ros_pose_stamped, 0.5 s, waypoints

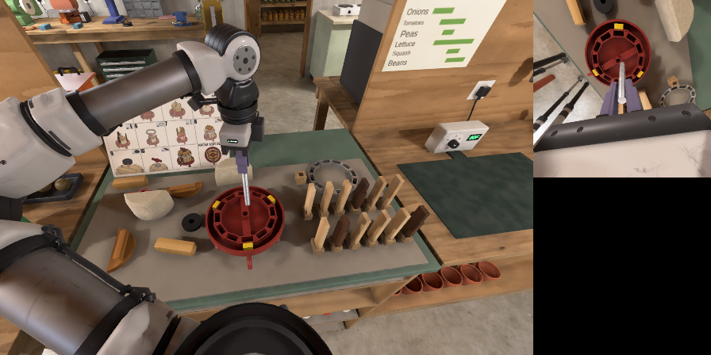R 613 -10 1135, 1 0 -100, 97 -25 1, 13. Base. Camera 250 -11 1467, 69 -10 -72, -14 -99 0
pose: {position: {x: 0.6134, y: -0.0103, z: 1.1354}, orientation: {x: 0.791, y: 0.612, z: 0.006, w: 0.003}}
gripper: {position: 0.0135}
base: {forward: 0.0000, left: 0.0000, turn_left: 0.000}

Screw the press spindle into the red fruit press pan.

pose: {position: {x: 0.6057, y: -0.0008, z: 1.1154}, orientation: {x: 0.792, y: 0.610, z: 0.004, w: 0.002}}
gripper: {position: 0.0065}
base: {forward: 0.0001, left: 0.0000, turn_left: 0.000}
